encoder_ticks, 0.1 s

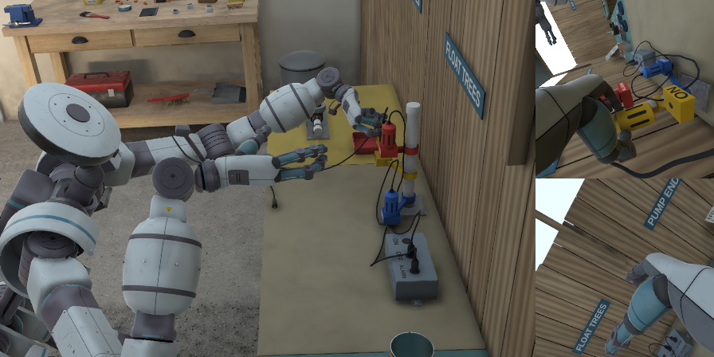R joints 103 62 -20 133 47 -74 139, 668 -255 582, 70 72 3, 72 -69 -6, 119, tips 21 -14 152, 30 130 154, 6 130 155. L joints 101 39 -23 53 107 -75 -139, 1016 410 243, 89 -32 -32, 33 94 0, 20, tips 24 -30 133, 26 -85 135, 9 -56 78. Torso joints 300. Base. Camera 598 -1403 1211, 1 85 -53, 100 -6 -7
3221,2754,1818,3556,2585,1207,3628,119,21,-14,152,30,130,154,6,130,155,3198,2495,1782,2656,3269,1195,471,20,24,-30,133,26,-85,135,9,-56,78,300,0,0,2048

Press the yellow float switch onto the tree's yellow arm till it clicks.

3221,2754,1818,3556,2585,1207,3628,119,21,-14,152,30,130,154,6,130,155,3189,2492,1786,2653,3268,1198,462,4,25,-46,128,28,-69,128,9,-56,78,300,0,0,2048
